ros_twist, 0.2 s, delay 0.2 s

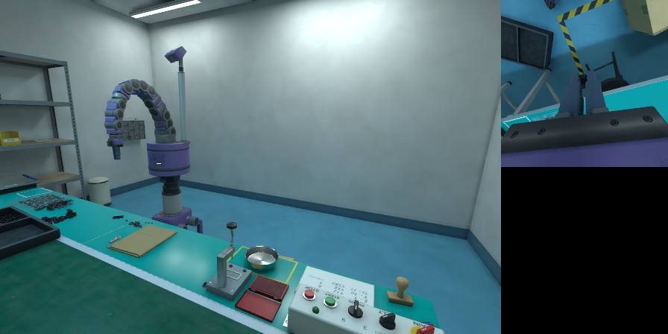R 505 -9 229, 0 0 -100, 26 97 -1, 11. Base. Camera 1664 1355 520, -92 -34 -21, -35 94 1

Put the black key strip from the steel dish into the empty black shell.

twist: {linear: {x: 0.002, y: 0.001, z: -0.001}, angular: {x: 0.00, y: 0.00, z: 0.00}}
gripper: {position: 0.008}
cmd_vel: {linear: {x: 0.256, y: 0.020}, angular: {z: 0.08}}
